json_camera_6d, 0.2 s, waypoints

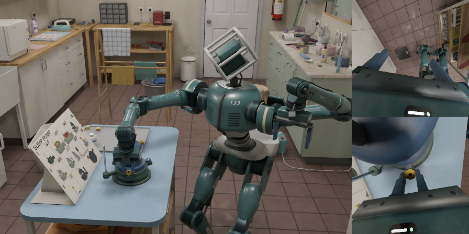R -207 237 1612, 1 82 57, 100 1 -2, 27. L 424 88 1354, 0 92 39, -80 -23 55, 110. Base. Camera 924, 0 -92 -39
{"right": {"position": [-0.207, 0.237, 1.612], "rotation": [0.021, -0.572, 0.820, 1.000, 0.006, -0.021], "gripper": 0.027}, "left": {"position": [0.424, 0.088, 1.354], "rotation": [-0.595, 0.316, -0.739, -0.804, -0.232, 0.548], "gripper": 0.110}, "base": [0.000, 0.000, 0.000]}

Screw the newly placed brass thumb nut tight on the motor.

{"right": {"position": [-0.210, 0.237, 1.612], "rotation": [0.488, -0.526, 0.697, 0.867, 0.197, -0.458], "gripper": 0.018}, "left": {"position": [0.424, 0.088, 1.354], "rotation": [-0.595, 0.316, -0.739, -0.804, -0.232, 0.548], "gripper": 0.110}, "base": [0.000, 0.000, 0.000]}
